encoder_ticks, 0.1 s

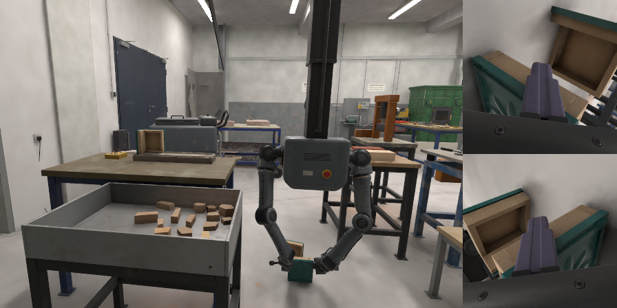R joints -20 8 -67 50 53 7 -52, 146 -86 111, 77 14 -62, -61 -10 -78, 0. L joints -30 3 -41 56 36 20 -70, 141 98 111, 78 -10 -62, 62 -8 78, 0. Torso joints 19. Base. Camera -1443 266 1141, 97 13 -18, 13 -99 1
1820,2143,1291,2614,2646,2128,1454,0,1709,2087,1583,2681,2462,2274,1248,0,19,0,0,2048

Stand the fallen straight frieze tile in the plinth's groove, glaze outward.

1820,2141,1288,2616,2644,2131,1454,0,1708,2085,1580,2683,2459,2277,1248,0,19,0,-9,2054
